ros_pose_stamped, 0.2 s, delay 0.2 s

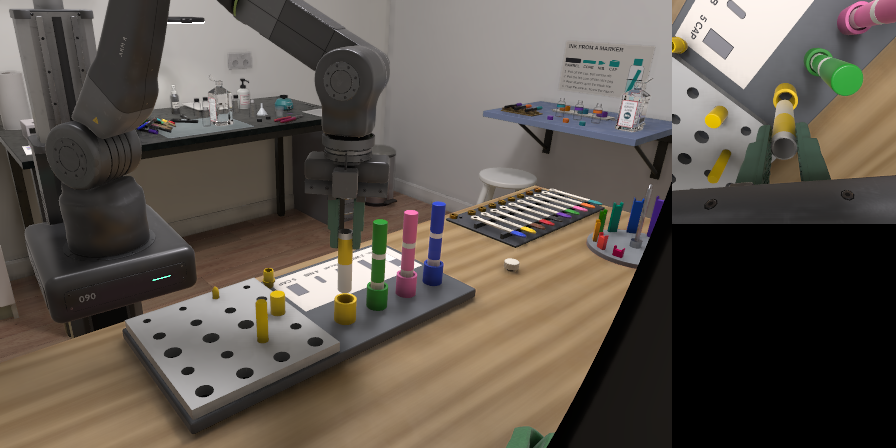R 509 233 155, 0 -1 -100, 66 75 -1, 20. Camera 1061 -174 464, -75 53 -39, 57 82 1
pose: {position: {x: 0.5087, y: 0.2329, z: 0.1549}, orientation: {x: -0.351, y: -0.936, z: 0.003, w: 0.001}}
gripper: {position: 0.0204}

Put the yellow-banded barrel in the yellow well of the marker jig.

pose: {position: {x: 0.5081, y: 0.2351, z: 0.1480}, orientation: {x: -0.395, y: -0.919, z: 0.000, w: 0.000}}
gripper: {position: 0.0166}
